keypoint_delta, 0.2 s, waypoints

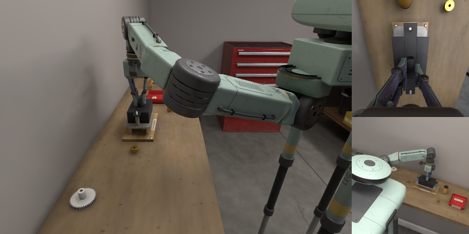R -132 289 699, 0 100 0, 100 0 0, 13. Base. Camera 406, 0 46 89, 100 -1 0

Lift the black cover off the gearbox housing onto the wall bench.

R500490500507500500493500500 B500500500
